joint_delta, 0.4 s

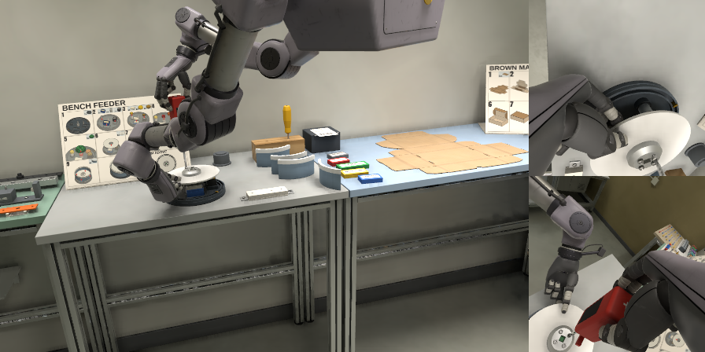R joints 50 -14 64 24 -99 -58, 638 -50 281, -1 -1 -100, 26 97 -2, 35, tips 15 19 124, 22 69 125, 5 69 125, -12 43 55, -28 40 51. L joints 33 -9 45 39 -67 97, 604 6 66, 26 -96 -12, 3 -12 99, 0, tips 15 -40 124, 21 -54 125, 5 -53 125, -12 -43 55, -28 -40 51. Torso joints 623. Base. Camera -403 731 503, 63 -70 -34, -75 -66 -6

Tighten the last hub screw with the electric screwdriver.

R494500498499505497485t504542484i498478492m500481492r500499500l500500500 L497500504499498501500t503479491i499509496m500513493r500500500l500500500 B500500500
